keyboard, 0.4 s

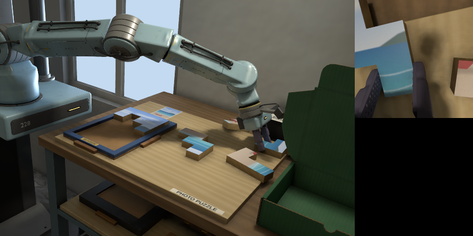R 267 420 854, 38 88 -27, -57 0 -82, 38. Base. Camera 456, 3 38 92, 100 -8 0

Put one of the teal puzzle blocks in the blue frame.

> r10 x9
